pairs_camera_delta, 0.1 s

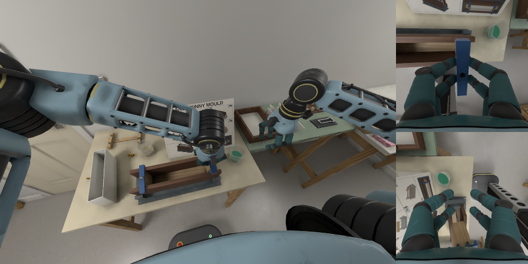R 266 30 491, 0 64 77, 23 75 -62, 28, tips 19 -22 131, 19 22 131, -19 22 131, -19 -22 131. L 44 93 481, 9 44 89, 97 -24 2, 14, tips 19 15 130, 19 -15 130, -19 -16 131, -19 15 131. Base. Head -13 50. Camera 1574, 0 -64 -77

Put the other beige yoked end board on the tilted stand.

R: position x=+0 y=+0 z=+0 grip=+1 index index_x=+0 index_y=+0 index_z=+0 middle middle_x=+0 middle_y=+0 middle_z=+0 ring ring_x=+0 ring_y=+0 ring_z=-1 | L: position x=+2 y=+1 z=+11 rotation rx=-2.6 ry=-1.1 rz=+0.3 grip=-14 thumb thumb_x=+0 thumb_y=-12 thumb_z=-5 index index_x=+0 index_y=+22 index_z=-12 middle middle_x=+0 middle_y=+22 middle_z=-10 ring ring_x=+0 ring_y=-19 ring_z=-8 | base forward=+0 left=+0 turn_left=+0.0 | head pan=+0.1 tilt=-0.1
